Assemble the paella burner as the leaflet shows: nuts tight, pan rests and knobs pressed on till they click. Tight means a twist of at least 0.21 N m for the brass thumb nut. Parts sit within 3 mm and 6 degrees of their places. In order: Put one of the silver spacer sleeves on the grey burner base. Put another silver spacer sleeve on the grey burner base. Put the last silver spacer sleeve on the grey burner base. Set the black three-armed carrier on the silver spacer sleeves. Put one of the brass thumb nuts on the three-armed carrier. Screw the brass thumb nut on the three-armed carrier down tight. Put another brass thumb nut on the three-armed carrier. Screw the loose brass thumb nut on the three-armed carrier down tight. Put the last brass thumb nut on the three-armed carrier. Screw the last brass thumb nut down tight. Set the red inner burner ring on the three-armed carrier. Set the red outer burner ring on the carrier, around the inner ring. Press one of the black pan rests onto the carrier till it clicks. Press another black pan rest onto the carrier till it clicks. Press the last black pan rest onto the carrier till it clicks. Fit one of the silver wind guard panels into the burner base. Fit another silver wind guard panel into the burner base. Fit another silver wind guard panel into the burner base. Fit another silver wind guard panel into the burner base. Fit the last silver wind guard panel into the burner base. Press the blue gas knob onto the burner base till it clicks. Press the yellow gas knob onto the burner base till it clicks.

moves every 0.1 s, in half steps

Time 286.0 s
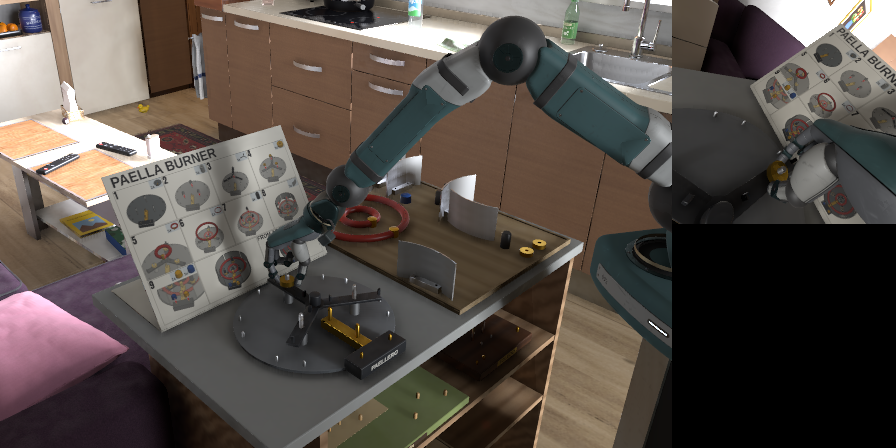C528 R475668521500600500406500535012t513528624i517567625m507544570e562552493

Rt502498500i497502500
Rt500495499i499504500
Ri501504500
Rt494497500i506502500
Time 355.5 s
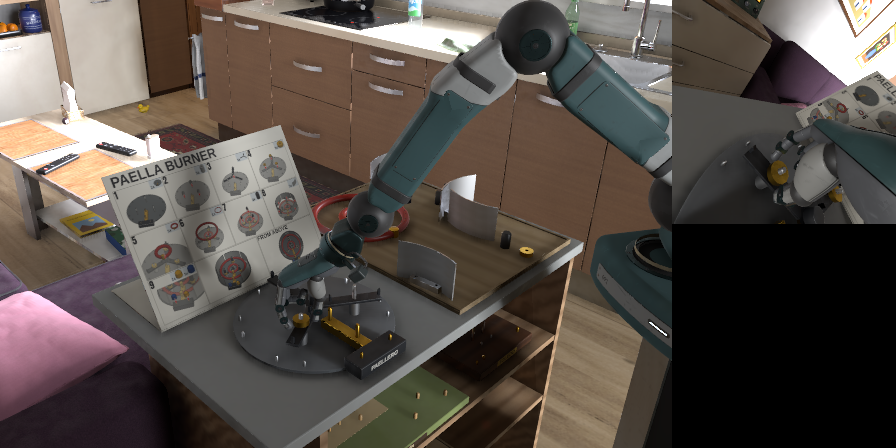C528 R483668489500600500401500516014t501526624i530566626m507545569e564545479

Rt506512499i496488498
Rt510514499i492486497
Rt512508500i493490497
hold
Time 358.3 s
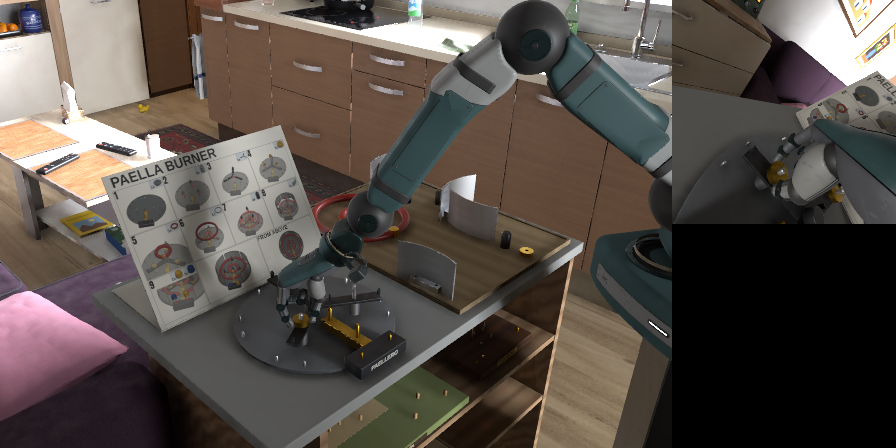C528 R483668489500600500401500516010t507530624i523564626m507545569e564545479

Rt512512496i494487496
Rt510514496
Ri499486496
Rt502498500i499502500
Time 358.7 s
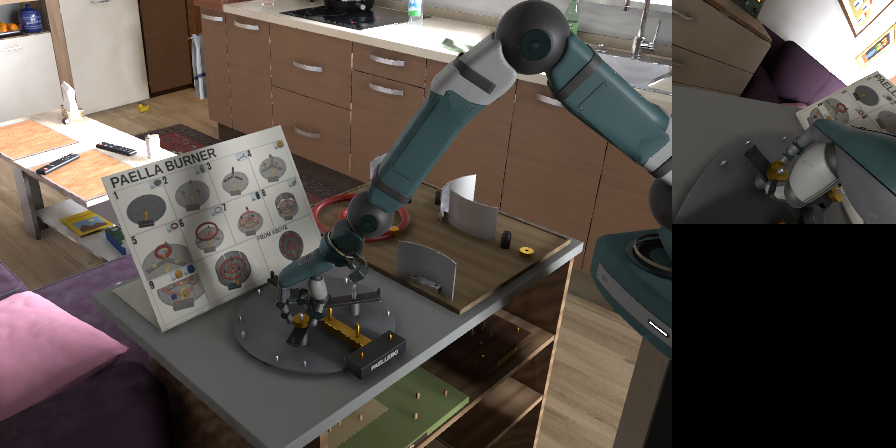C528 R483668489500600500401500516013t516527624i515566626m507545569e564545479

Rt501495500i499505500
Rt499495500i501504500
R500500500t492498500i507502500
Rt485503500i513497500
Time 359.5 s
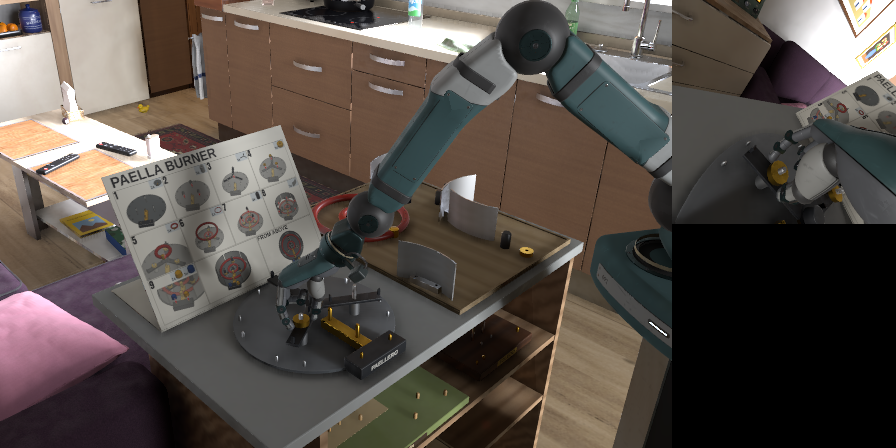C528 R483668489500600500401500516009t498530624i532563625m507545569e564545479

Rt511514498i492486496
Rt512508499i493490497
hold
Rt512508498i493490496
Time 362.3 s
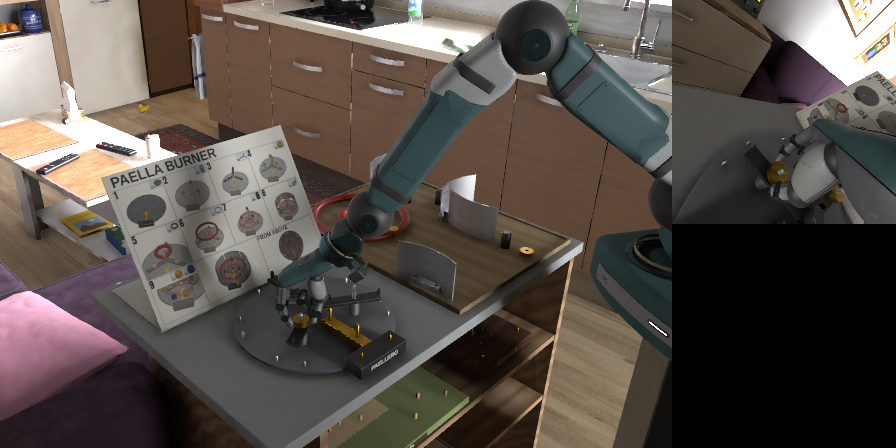C528 R483668489500600500401500516012t509528624i521565625m507545569e564545479

Rt511515496
Rt505500500i497501500
Rt503497500i499503500
Rt502495499i499504499
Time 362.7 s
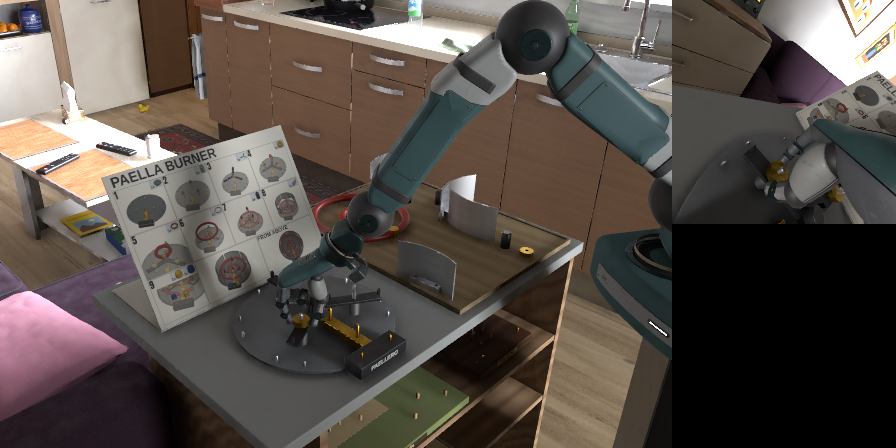C528 R483668489500600500401500516016t516525625i515568626m507545569e564545479

Rt498497499i501503499
Rt491499500i508501500
Rt484504500i514496500
Rt483508500i516492500
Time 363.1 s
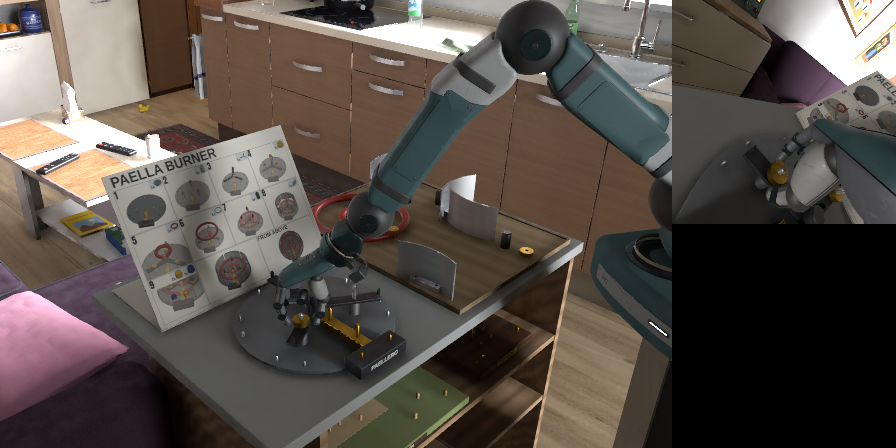C528 R483668489500600500401500516020t510523624i520570625m507545569e564545479

Rt490509500i510491500
Rt500511500i501490499
Rt509513499i494487497
Rt511514498i492486496
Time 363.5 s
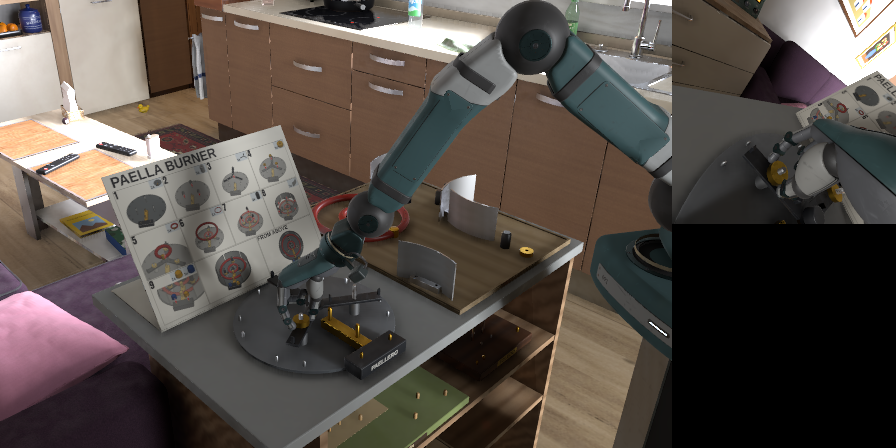C528 R483668489500600500401500516002t500535624i531559625m507545569e564545479

Rt511507499i493490497
Rt512507499
Rt513507499i493491496
Rt513509497i492490495
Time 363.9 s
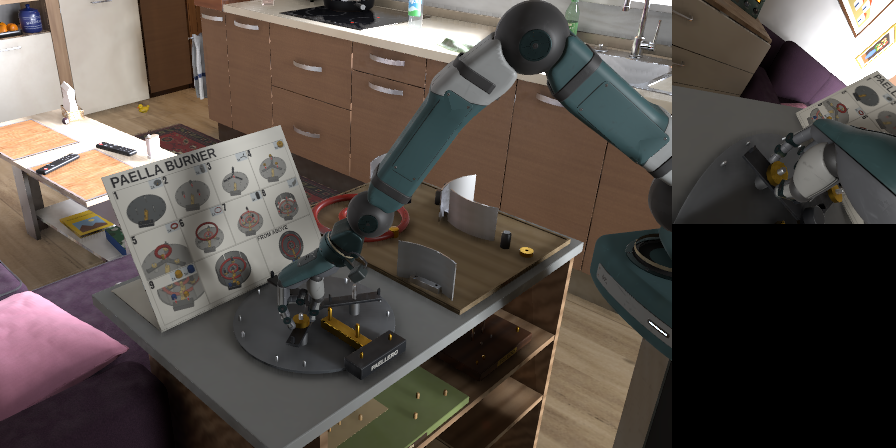C528 R483668489500600500401500516006t502532624i528561626m507545569e564545479

Rt514510496i492490495
Rt514512496i493489495
Ri494488496
Rt511514496
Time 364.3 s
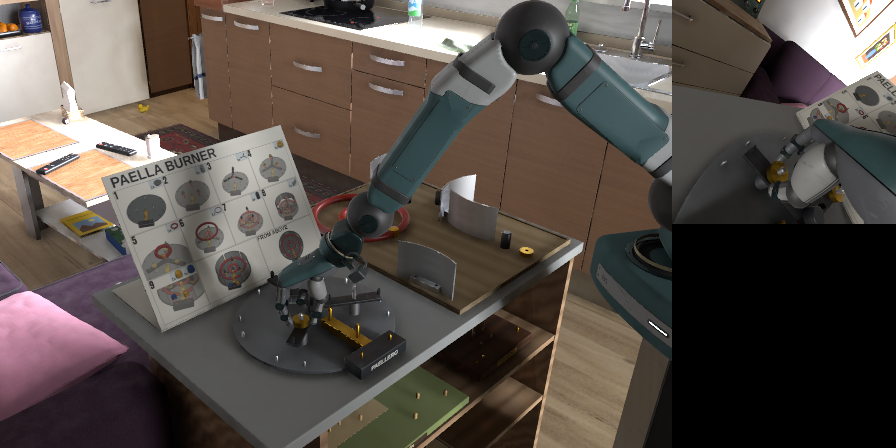C528 R483668489500600500401500516013t511528624i519566625m507545569e564545479

Ri498486496
Rt504498499i498502500
Rt502495499i498505500
Rt500496500
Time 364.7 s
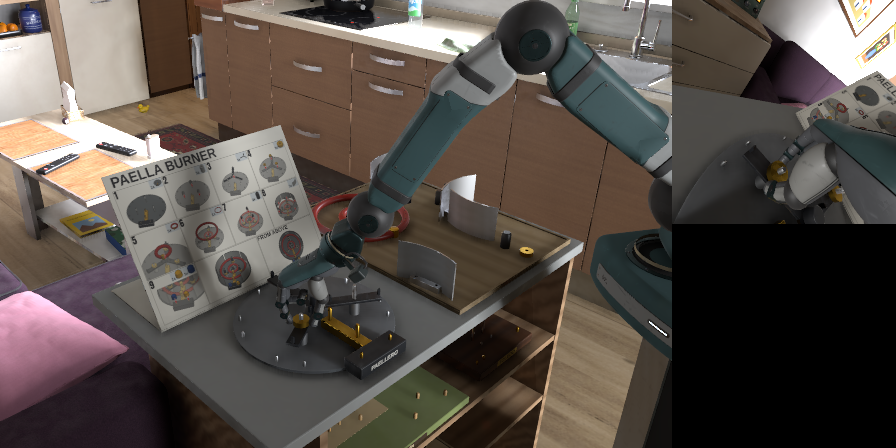C528 R483668489500600500401500516017t516525624i515568625m507545569e564545479

Rt493498500i505502500
Rt486502500i513498500
Rt483507500i517493500
Rt487509500i513491500
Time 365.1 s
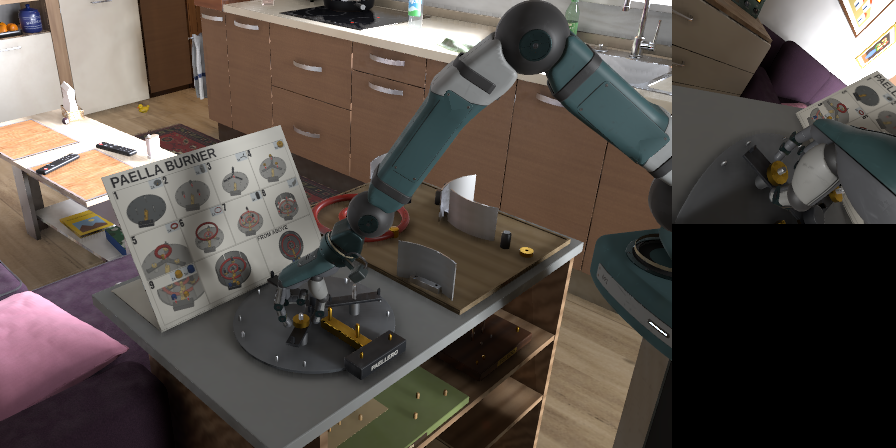C528 R483668489500600500401500516016t503525624i527568626m507545569e564545479

Rt496510500i504491499
Rt506512499i496488497
Rt511514499i492486496
Rt512508500i493490497
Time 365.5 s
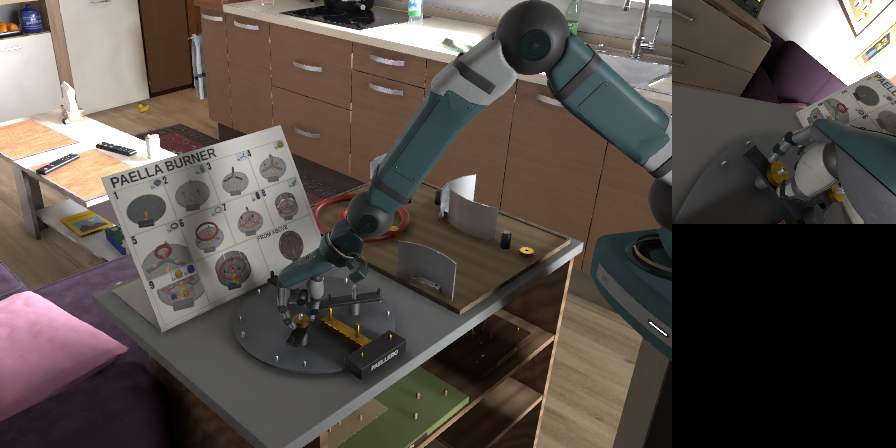C528 R483668489500600500401500516003t500534624i531559625m507545569e564545479

Rt512508499
Rt512508498i493490496
Rt513509497i493490495
Rt513510497i492490495
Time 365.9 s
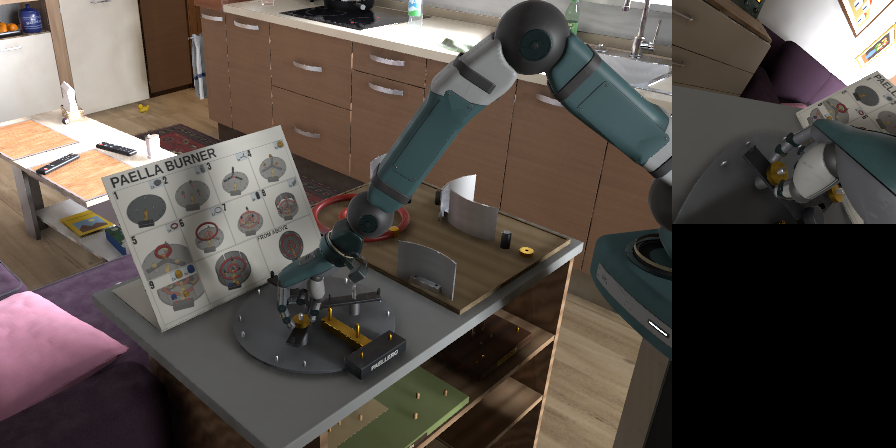C528 R483668489500600500401500516007t503531624i527562625m507545569e564545479

Rt514511496i492489495
Rt514512496i493488496
Ri494487496
Rt510515495i497486496
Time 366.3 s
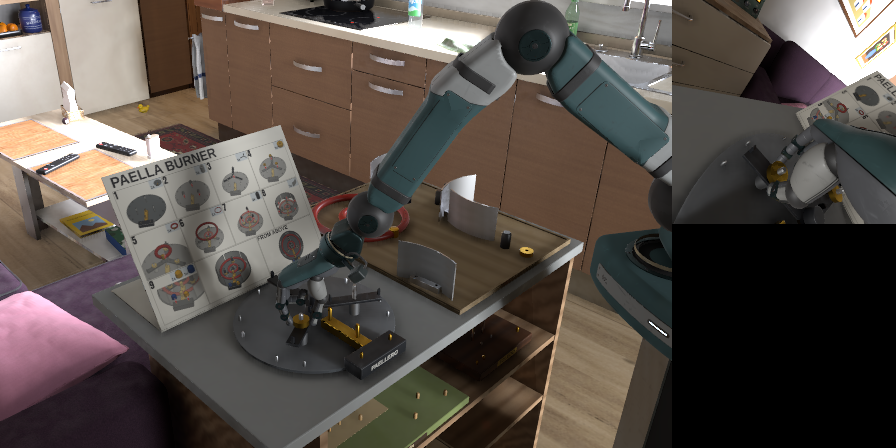C528 R483668489500600500401500516013t513527624i517566625m507545569e564545479

Rt504500500i498501500
Rt501496500i499503500
Rt501495500i500504500
Rt497497500i503503500
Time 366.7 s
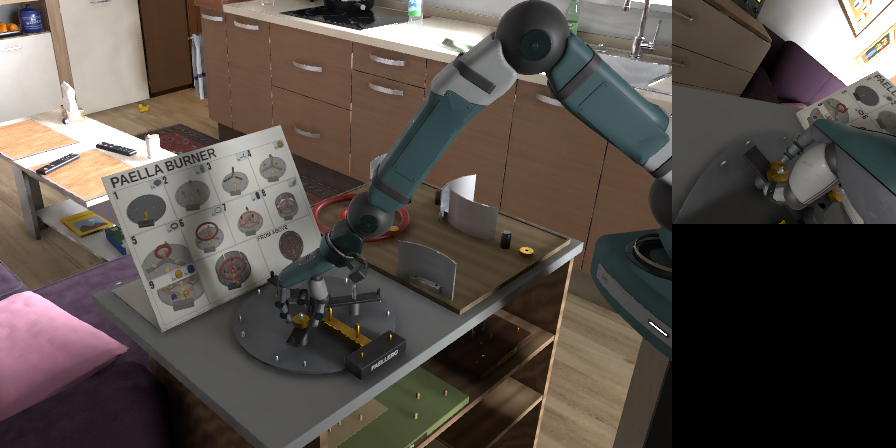C528 R483668489500600500401500516018t516524624i515569625m507545569e564545479

Rt489500500i510500500
Rt483505500i515495500
Rt484508499i515492499
Rt492509499i508491499
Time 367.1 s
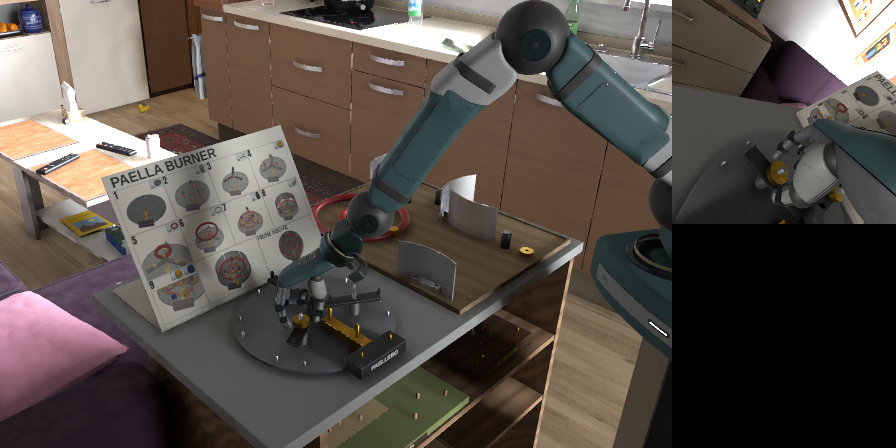C528 R483668489500600500401500516014t500527624i530566625m507545569e564545479

Rt502511499i499490498
Rt509514499i492487497
Rt511513499i492487497
Rt512508500i494490497
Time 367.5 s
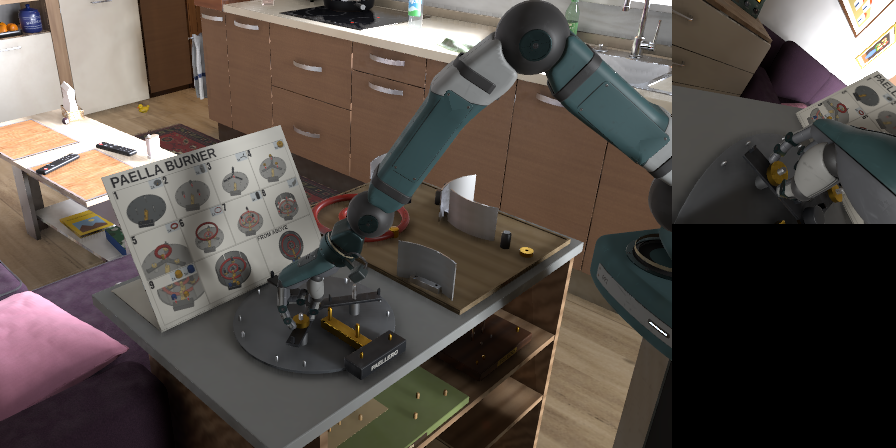C528 R483668489500600500401500516003t500534624i530560625m507545569e564545479

Rt512508499i494490496
Rt513508498i493491496
Rt513509497i492490495
Rt514510496i492490495
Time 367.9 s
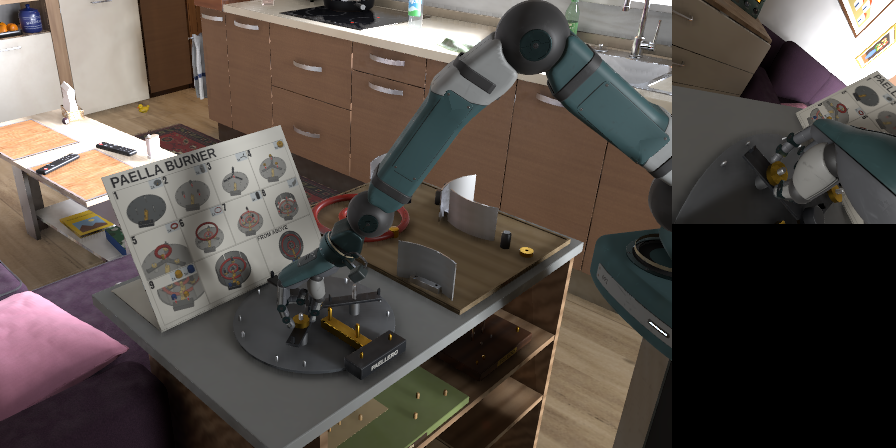C528 R483668489500600500401500516008t504530624i526563626m507545569e564545479

Rt514512496i493489495
Rt513513496i494487496
hold
Rt508515495
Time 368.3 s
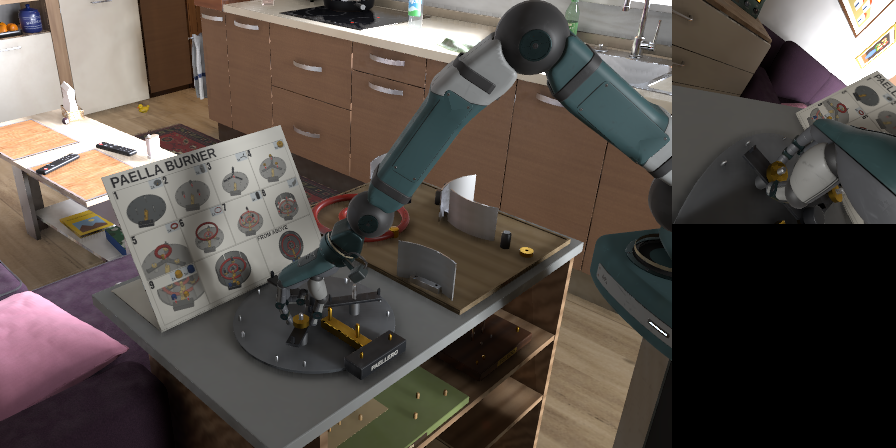C528 R483668489500600500401500516013t514527624i516566625m507545569e564545479

Rt503498500i498502500
Rt502495500i499505500
Rt499496500i500504500
Rt493498500i507502500
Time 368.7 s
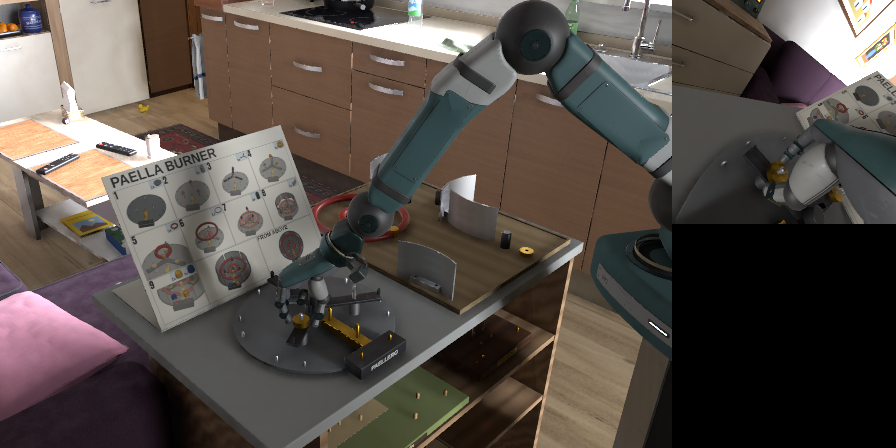C528 R483668489500600500401500516019t516523624i515570626m507545569e564545479

Rt485503500i513497500
Rt483507500i516493500
Rt488509499i511491499
Rt498510499i502490498
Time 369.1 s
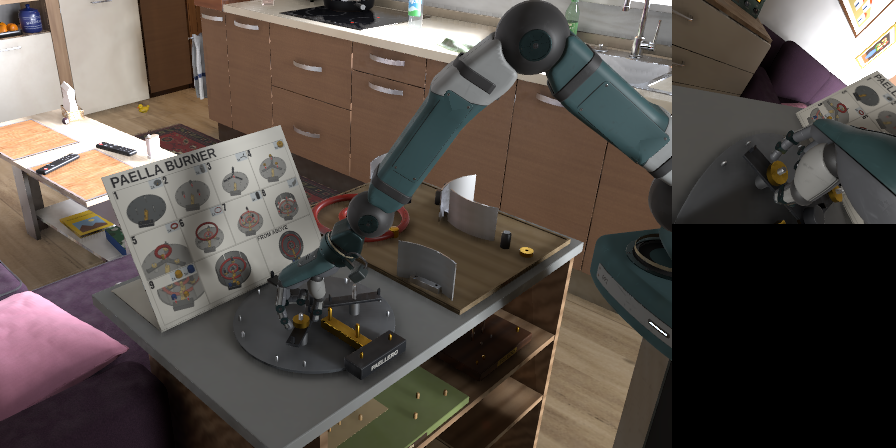C528 R483668489500600500401500516011t498528624i532564625m507545569e564545479

Rt507513499i495488497
Rt511514499i492486497
Rt512508500i494490498
Rt512508499i494490497
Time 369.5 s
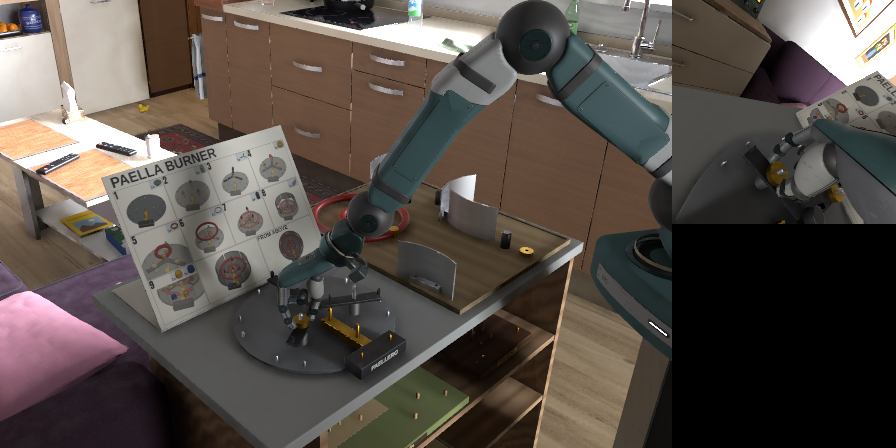C528 R483668489500600500401500516003t500534624i530560626m507545569e564545479

Rt512508498i493490495
Rt513509497i492490495
Rt513510497i492490495
Rt514511496i493489495
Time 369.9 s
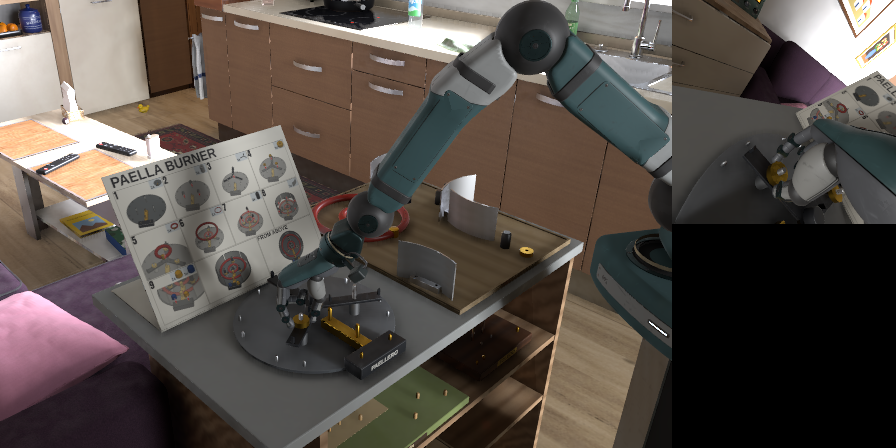C528 R483668489500600500401500516009t504530624i525563625m507545569e564545479

Rt513513496i494488496
Rt512514496i495487496
hold
Rt504499500i497501500
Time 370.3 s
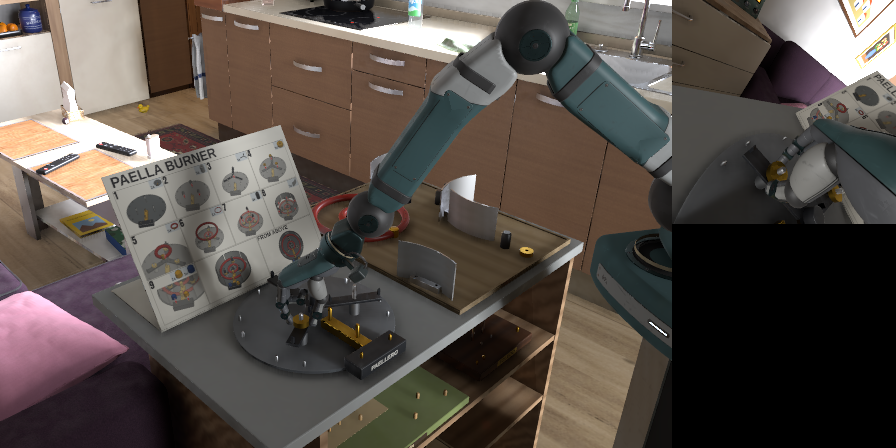C528 R483668489500600500401500516013t515527624i516566625m507545569e564545479

Rt502496499i499504500
Rt501495500i499505500
Rt495497500i504503500
Rt487501500i511499500
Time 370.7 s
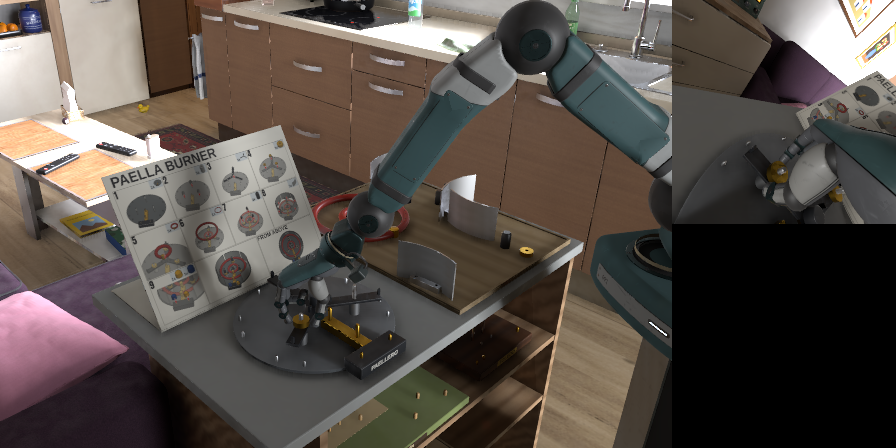C528 R483668489500600500401500516019t517523624i515570625m507545569e564545479

Rt483506500i516494500
Rt485508500i514492500
Rt494509499i506491499
Rt504512499i497489498
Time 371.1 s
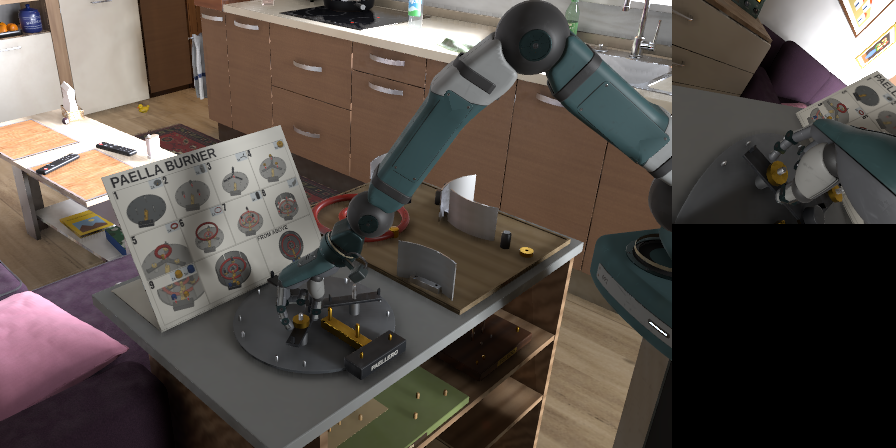C528 R483668489500600500401500516009t497530624i532563625m507545569e564545479

Rt510514498i492486496
Rt512509500i493489497
hold
Rt512508499i494490496
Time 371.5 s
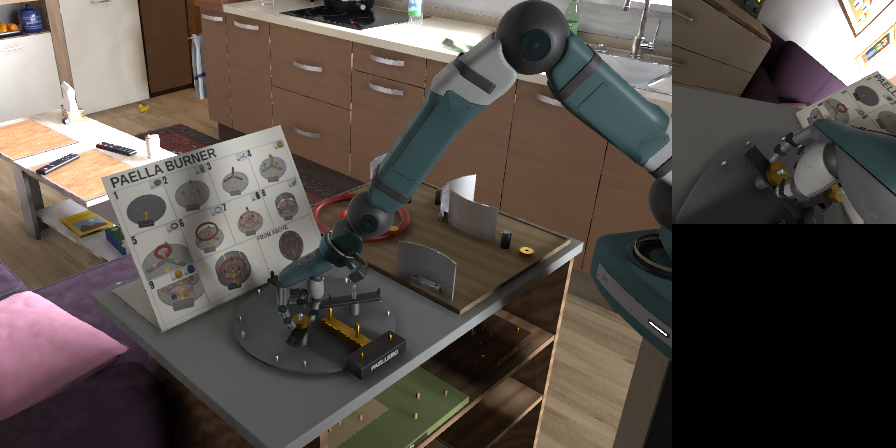C528 R483668489500600500401500516005t501533624i529560626m507545569e564545479

Rt512509498i493490496
Rt513509497i492490495
Rt514510496i492489495
Rt514512496i493488495
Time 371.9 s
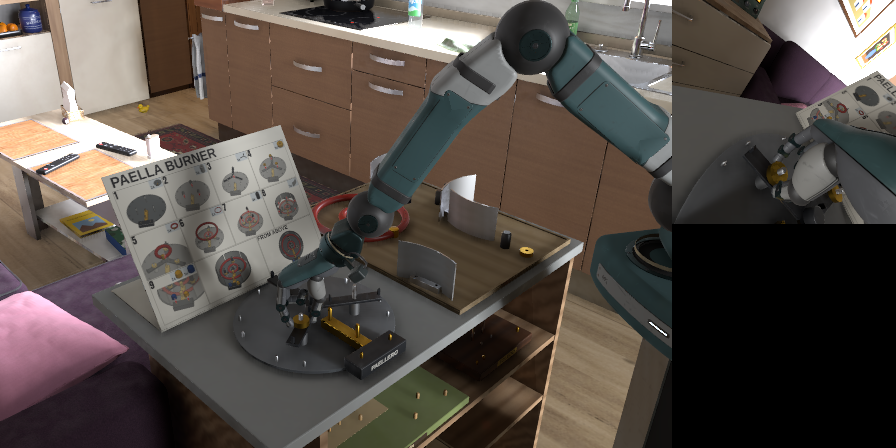C528 R483668489500600500401500516011t506529624i523564626m507545569e564545479

Rt513514496i495487496
Ri497486496
Rt504500499i497500500
Rt502497499i498503500
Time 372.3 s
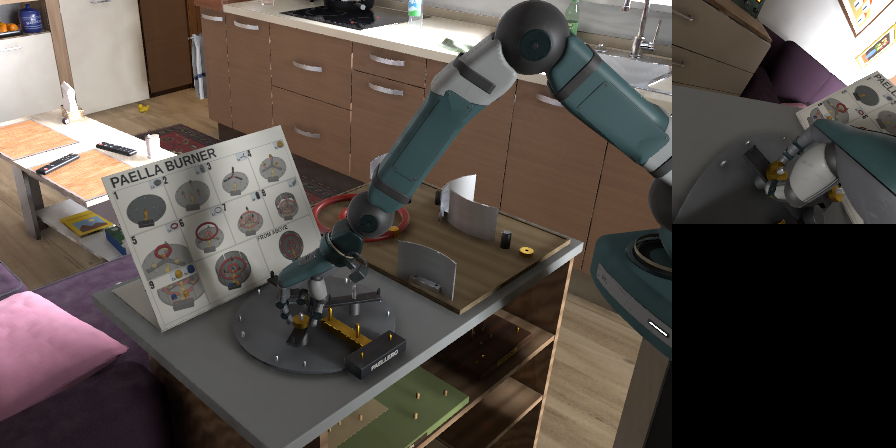C528 R483668489500600500401500516014t515527624i515567626m507545569e564545479

Rt502495500i499504500
Rt498497500i501503500
Rt491499500i508501500
Rt484504500i515496500
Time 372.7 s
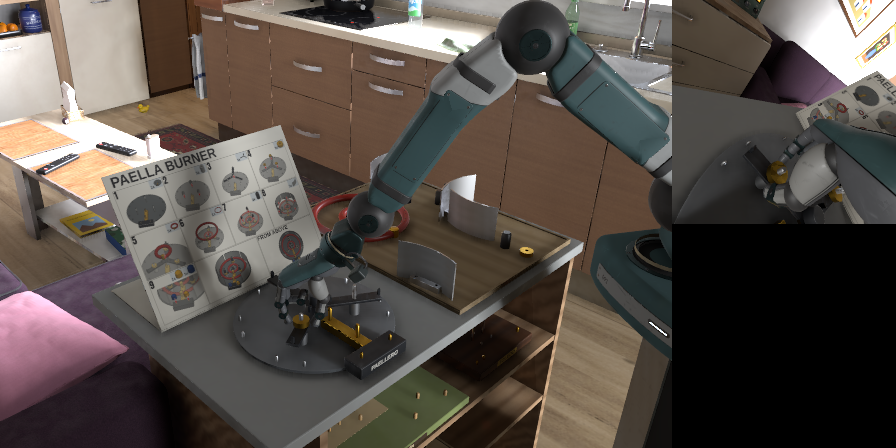C528 R483668489500600500401500516020t513523624i517571626m507545569e564545479

Rt483508500i516492500
Rt490509500i510491499
Rt500511499i500490498
Rt509513499i494487497
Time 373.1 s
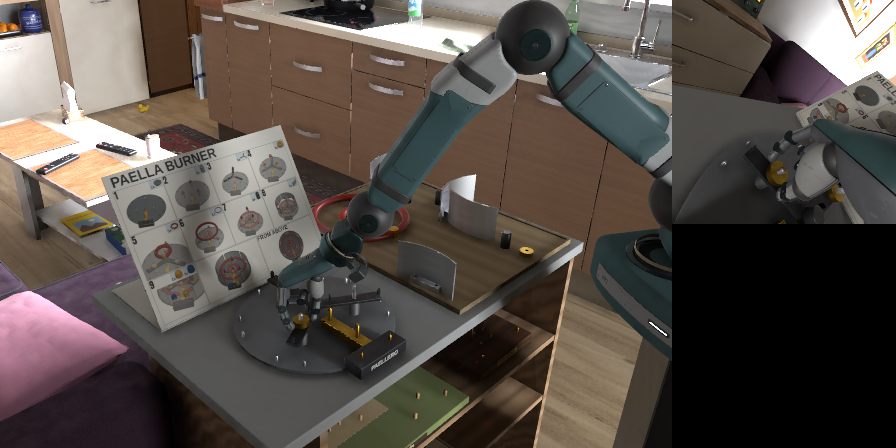C528 R483668489500600500401500516005t498532624i532561625m507545569e564545479

Rt511513498i492487496
Rt512508499i494490497
Ri493490496
Rt513508498i493491496
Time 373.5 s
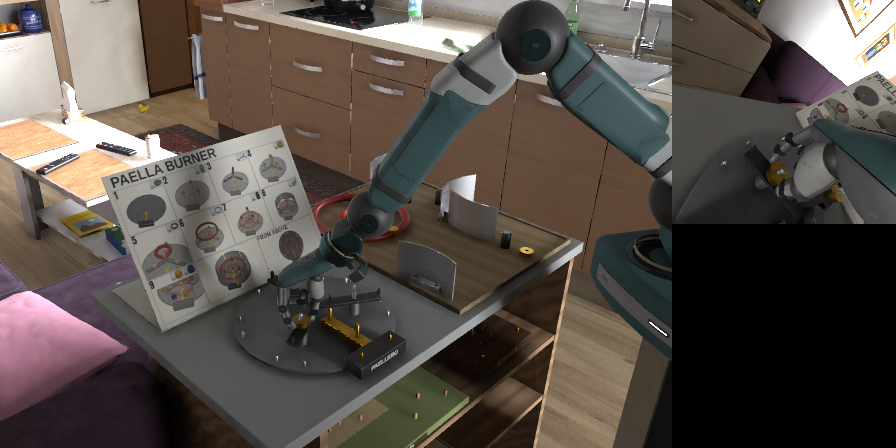C528 R483668489500600500401500516004t501533624i529560625m507545569e564545479

Rt513509498i492490496
Rt513510497i492490496
Rt514511496i493489495
Rt513513495i494488495
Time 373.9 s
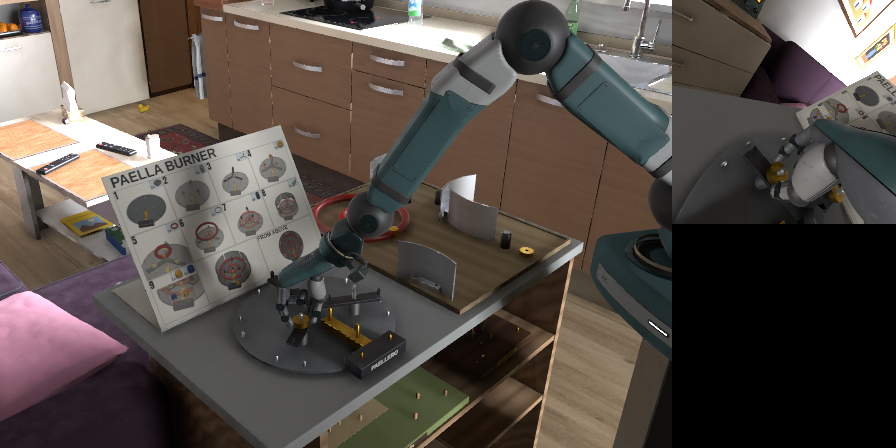C528 R483668489500600500401500516012t508528624i521565626m507545569e564545479

Rt512514495
Ri498486496
Rt503499500i498502500
Rt502496500i499505500
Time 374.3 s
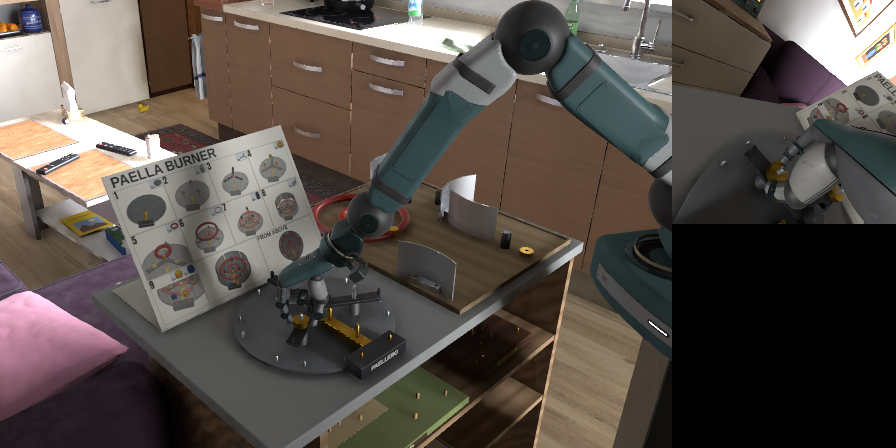C528 R483668489500600500401500516014t516526624i515567625m507545569e564545479

Rt500496500
Rt494497500i505502500
Rt486502500i512498500
Rt482506500i516493500
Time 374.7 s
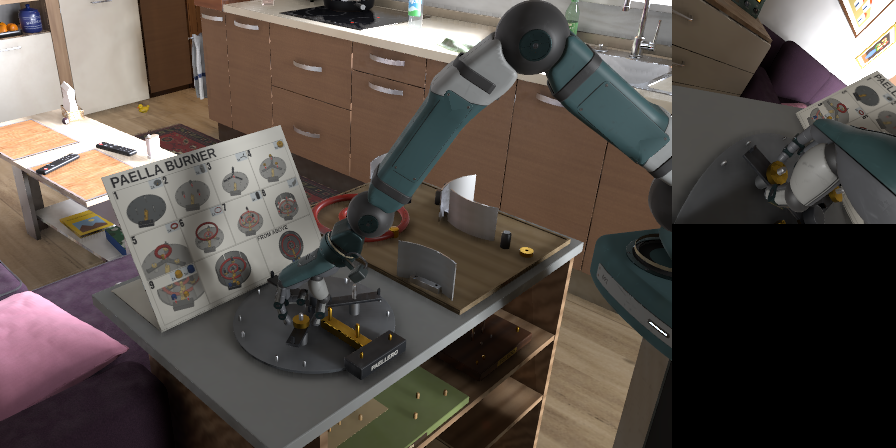C528 R483668489500600500401500516019t510523624i521570625m507545569e564545479

Rt487509500i513491500
Rt496510499i504491499
Rt506513499i496488498
Rt511514498i492486496
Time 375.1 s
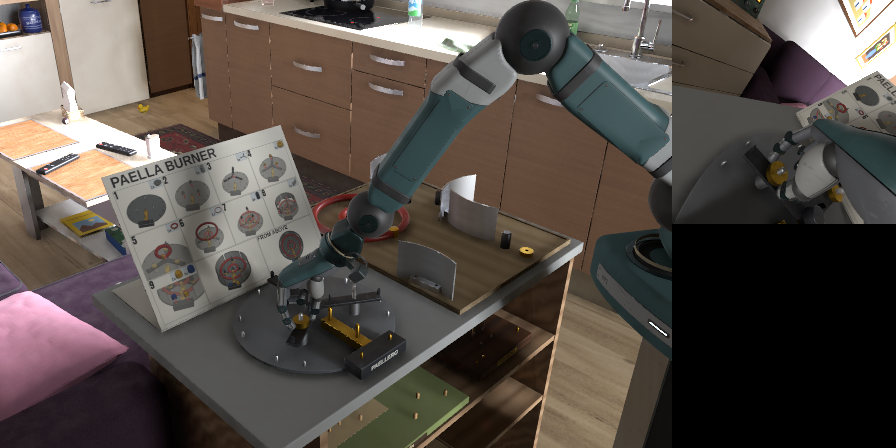C528 R483668489500600500401500516005t498533624i532561625m507545569e564545479

Rt512508500i493490497
hold
Rt512508499i493490496
Rt513509498i493490496
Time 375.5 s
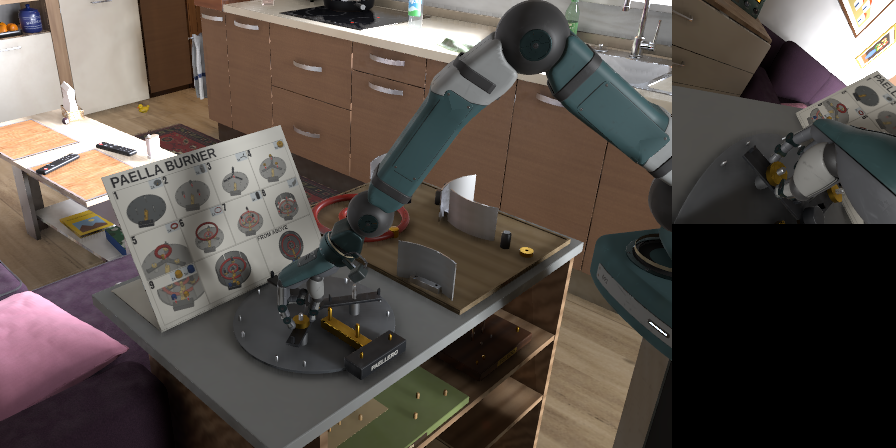C528 R483668489500600500401500516006t502532625i528561626m507545569e564545479

Rt513510496i492490495
Rt514511496i493489495
Rt513512495i494488495
Rt511514496i495487496
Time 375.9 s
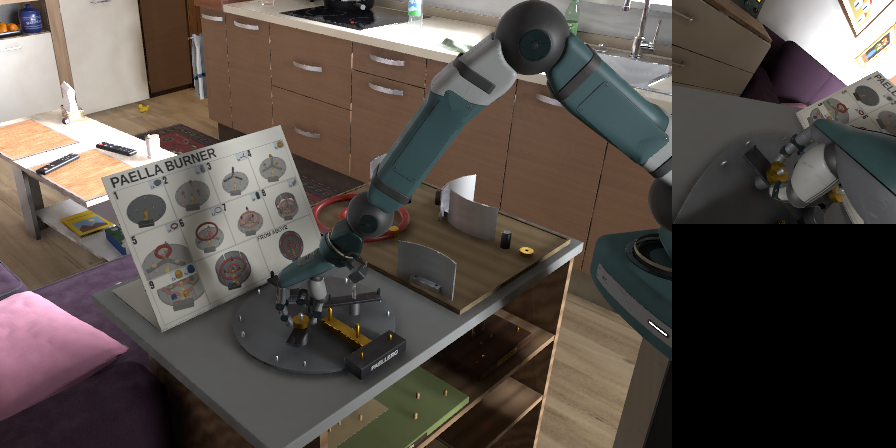C528 R483668489500600500401500516012t510528624i520565625m507545569e564545479

Rt510515496
Rt504499500i497501500
Rt503496500i499503500
R500500500t501495500i499504500
